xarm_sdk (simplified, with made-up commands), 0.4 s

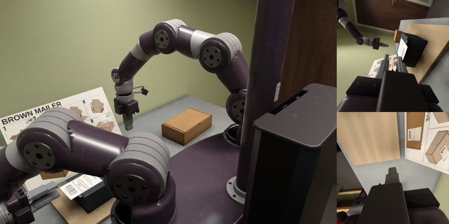R 534 -99 152, 1 -2 -100, 100 8 1, 0. L 424 262 126, 6 -100 -3, -1 3 -100, 24. Base. Camera -249 401 682, 65 -60 -46, -69 -73 -3
right.set_servo_cartesian([534.5, -98.8, 151.7, 179.7, 1.1, 94.6])
right.set_gripper_position(0)
left.set_servo_cartesian([423.8, 262.5, 125.8, -91.6, -0.7, -176.7])
left.set_gripper_position(218)
base.move(0.0, 0.0, 0.0)

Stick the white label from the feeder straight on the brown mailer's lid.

right.set_servo_cartesian([534.3, -99.0, 151.8, 179.6, 1.1, 94.6])
right.set_gripper_position(13)
left.set_servo_cartesian([424.7, 260.2, 110.0, -91.6, -0.6, -177.0])
base.move(0.0, -0.2, 0.0)
